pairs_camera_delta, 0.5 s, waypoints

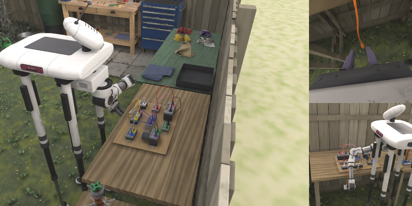R -278 95 2120, 70 68 22, -28 54 -79, 34. Base. Camera 1984, 4 -82 -57

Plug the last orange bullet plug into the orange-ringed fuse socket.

position x=+27 y=+35 z=+7 rotation rx=-0.4 ry=+0.6 rz=-0.9 | base forward=+0 left=+0 turn_left=+0.0
